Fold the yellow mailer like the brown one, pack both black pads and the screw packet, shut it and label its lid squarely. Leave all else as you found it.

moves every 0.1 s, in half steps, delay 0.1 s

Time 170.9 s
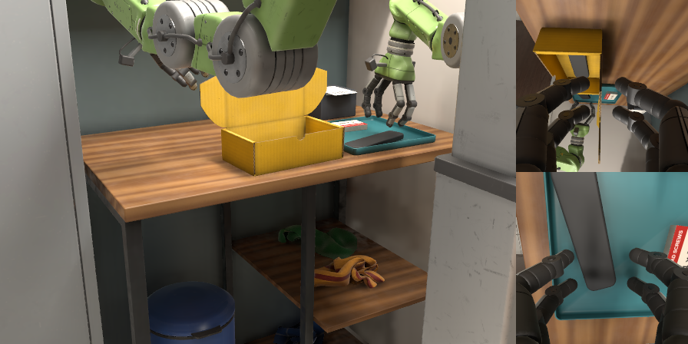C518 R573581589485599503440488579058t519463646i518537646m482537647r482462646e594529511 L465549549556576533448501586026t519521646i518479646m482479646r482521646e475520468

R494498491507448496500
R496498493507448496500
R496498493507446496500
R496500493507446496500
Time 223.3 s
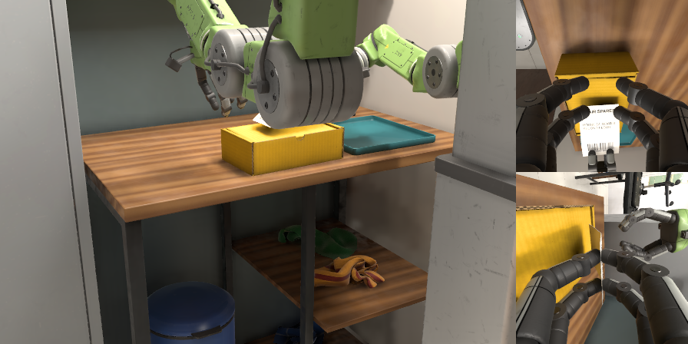C518 R519561561418534453470406484000t519494646i518505646m482506646r482494645e589543515 L483561540525594524451491587028t519522646i518478647m482478647r482522646e495530458

hold
R500500497 L504500499499498501500
R501512499503498494500 L527504513491498508500
R503526500507498487500 L549508527484498518500
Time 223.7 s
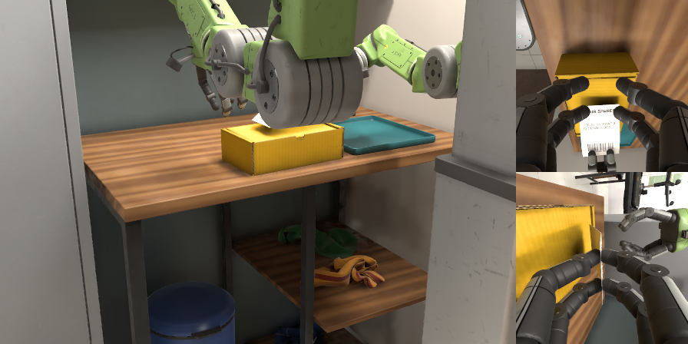C518 R519562561419536453469407483000t519494646i518505646m482506646r482494645e588543515 L485562541523595522451492587028t519522646i518478647m482478647r482522646e497529460

R503528500512500480500 L565510537481498524500
R504524499516500473500 L572512539480496525500
R503516497519500470500 L568512535481496527500
R499512496519500470500 L558510530484498524500
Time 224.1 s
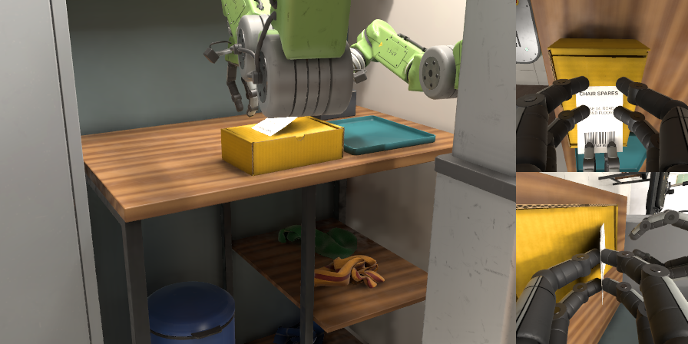C518 R520569562429557459450418472000t519494646i518505646m482506646r482494645e587543514 L500565550502600506450496587028t519522646i518478647m482478647r482522646e506524471

R497508494517500472500 L534504517491498514500
R496504496516500476500
R496502496510500485500 L499498496500500500500
L499498496
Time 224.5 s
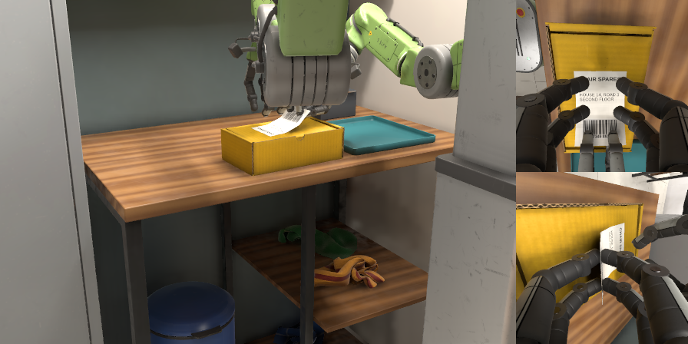C518 R520570561438570464439429465000t519494646i518505646m482506646r482494645e584542512 L503566551498600503450496586028t519522646i518478647m482478647r482522646e510522475

hold
Re496504507
hold
hold
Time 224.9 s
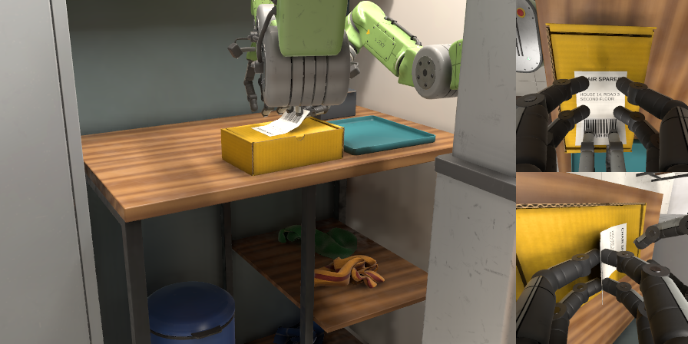C518 R520570562438570464439429465000t519494646i518505646m482506646r482494645e583542512 L503566551498600503450496586028t519522646i518478647m482478647r482522646e510522475

hold
hold
L499498496
R500500494
hold
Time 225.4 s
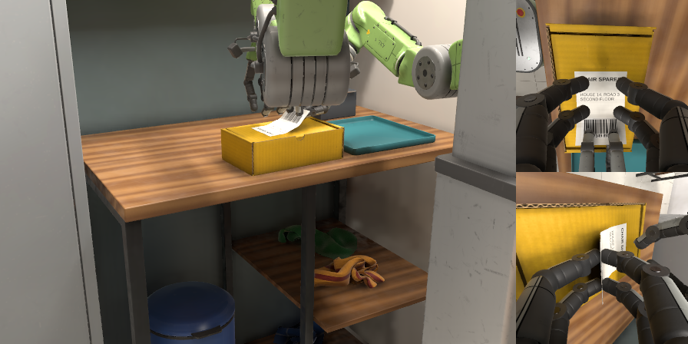C518 R520570561438570464439429465000t519494645i518505646m482506646r482494645e584542512 L503566551498600503450496586028t519522646i518478647m482478647r482522646e510522474

L499500496
hold
hold
Rt500510495m500487494 L504524501
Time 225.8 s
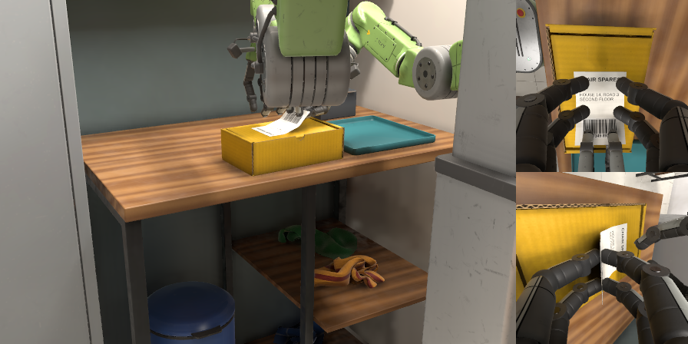C518 R520571561438570464439429465000t519494646i518505646m482506645r482494645e584542512 L503566551498600503450496586028t519522646i518478647m482478647r482522646e510522474

L510546504
L508544503
L506530500
L503520497
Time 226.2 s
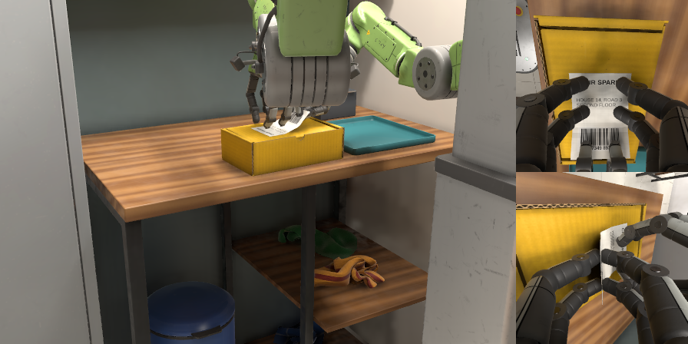C518 R520571561438570464439429465000t519494645i518505646m482506646r482494645e584542512 L504574552498600503450496586028t519522646i518478647m482478647r482522646e510527475

L500516497
R501496499 L499520496
L499522496
L499522496r500501501
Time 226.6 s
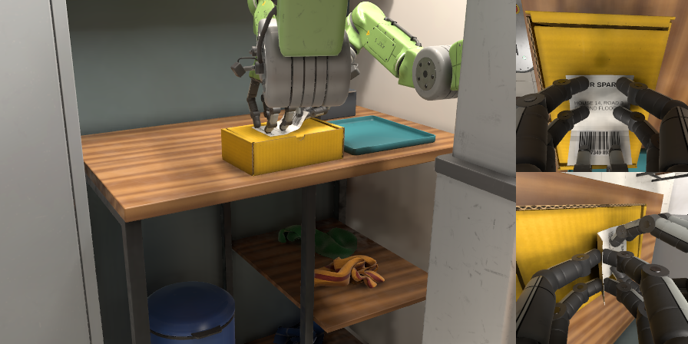C518 R519571561439570464439429465000t519493646i518505646m482506646r482494645e583543512 L504575553498600504450495586028t519522646i518478647m482478646r482521646e510528474

Lm500500502
Lr500502502
hold
Rt500508496i500490495m500490495r500510495
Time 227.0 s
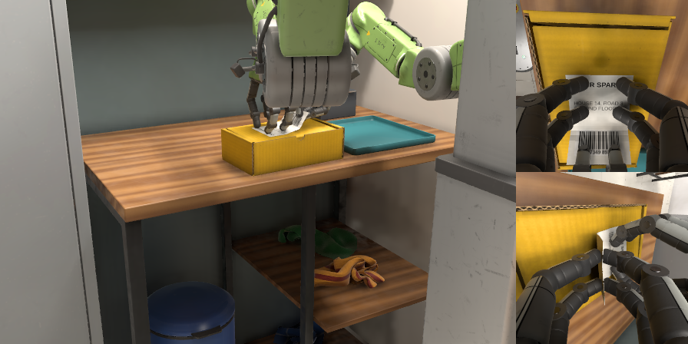C518 R520571561439570465439429465000t519493646i518505646m482506646r482494645e583543512 L504575553499600504450496587028t519522646i518478647m482477646r482521646e510528474

Rt500503499i500496499m500496499r500504499 Lm500501502r500503502
Rt500499500i500501500m500501500r500499500
Rt500499500i500501500m500501500r500499500 Lm500501502r500504502
Rt500499499i500502499m500502499r500499499
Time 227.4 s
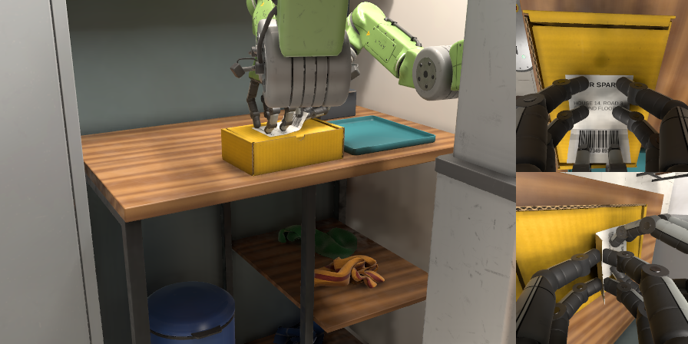C518 R519571561439570464439429465000t519490647i518506646m482506646r482491647e583543512 L504575553499600504450496587028t519522646i518478646m482478646r482521646e510528475

Rt500499499i500503500m500503500r500499499 Lm500501502
Rt500496499i500508500m500507500r500496499 Lr500505501
Rt500489499i500513501m500512501r500489499
Rt500487499i500513500m500512500r500487499
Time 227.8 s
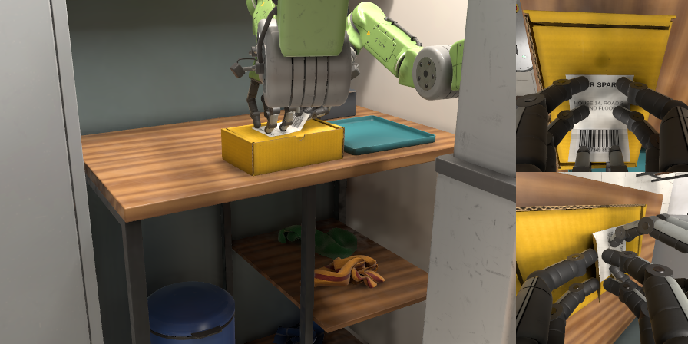C518 R520571561438570464439429465009t518486646i518511646m482511646r482487646e583542512 L504575553499600504450496587028t519522646i518478646m482478646r482521646e510528475

Rt500489499i500509500m500508500r500488499 Lr500505502
Rt500493499i500504500m500504500
Rt500497500i500499500m500499500r500498500 Lm500500502
Rt500508499i500489497m500490497r500512497
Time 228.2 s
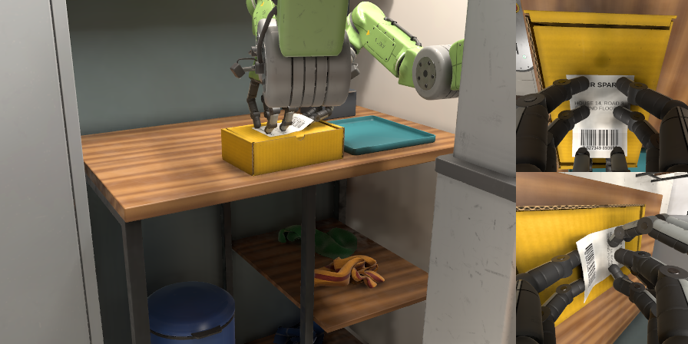C518 R519571561438570464439429465033t518472646i518521646m482521646r482474646e583542512 L504575553499600504450496587028t519522646i518478646m482478646r482521646e510528475

Rt500518495i500477491m500478491r500525492
Rt500525491i500469484m500469485r500534485
Rt500514494i500482491m500482491r500522490 Lm500499502
Rt500503499i500497500m500496499r500508497
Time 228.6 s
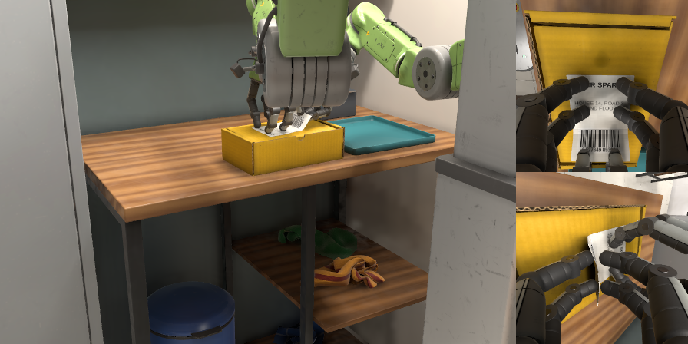C518 R519571561439570464439429465000t518487642i518501638m482502639r482489643e583543512 L504575553499600504450496587028t519522646i518478646m482479647r482521647e510528475

Rt500499500i500502501m500501500r500502499 Lr500505502
R503490503t500497500i500504501m500503500r500498500
R506492503t500497500i500505501m500503500r500497500 Lm500498502r500506501
R507492504t500498500i500505501m500504501r500498500
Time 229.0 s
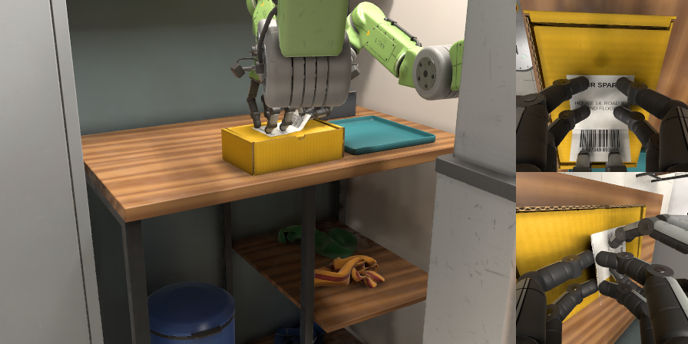C518 R519571561439570464439429465003t518484643i518503640m482504639r482487644e583542512 L504575553499600505450496587028t519522646i518478646m482479647r482522647e510528475

Rt500499500i500504501m500504501r500498500
R507492504t500496500i500508502m500509502r500495500
Rt500492501i500514504m500513504r500492501 Lm500497502
Rt500491502i500514505m500514505r500491501 Lr500504502
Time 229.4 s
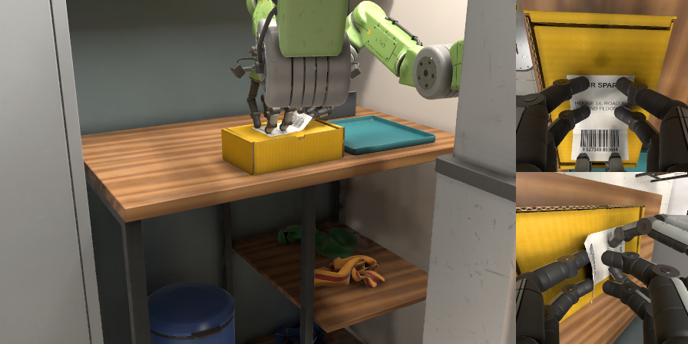C518 R520570561438570464439429465016t518478645i518511642m482511641r482480645e584542512 L504575553499600504450496587028t519522646i518478646m482479646r482523646e510528475

Rt500492502i500511504m500511504r500492501
Rt501494501i500507502m500507502r500494500
Rm500504501r500496500
R507498504t500503500i500496500m500497500r500504499 Lm500496502
